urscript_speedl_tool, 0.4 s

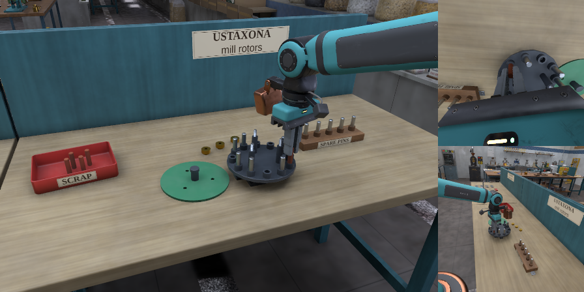R 178 401 721, 0 100 0, -81 0 -59, 10. Base. Camera 1294, 0 48 88, 100 0 0

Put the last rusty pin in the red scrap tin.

speedl(in_tool([-0.132, 0.144, -0.117, 0.00, 0.00, -0.30]), a=5)
rq_move(255)
set_base([0.000, 0.000, 0.000])
